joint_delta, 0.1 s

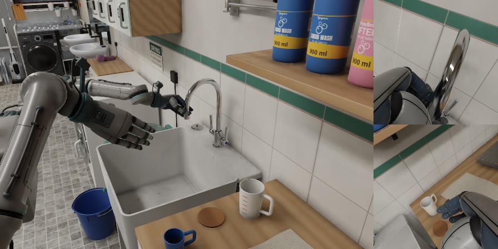R joints 133 85 102 128 64 107 -95, 423 -224 1276, 46 69 -56, 67 -68 -30, 93, tips 15 -10 122, 21 103 119, 4 105 123, -13 105 119, -28 101 98. L joints 107 49 77 95 29 60 -60, 730 166 1098, 63 -53 -56, -64 -77 1, 15, tips 15 -33 122, 21 -63 123, 4 -63 124, -13 -64 120, -28 -63 108. Torso joints 787. Camera 311 -896 1593, 32 84 -44, 93 -37 -3

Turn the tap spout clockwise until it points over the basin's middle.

R499499499499499500500500 L502550501509546446456499t500500500i500501500m500500499r501502499l499496500
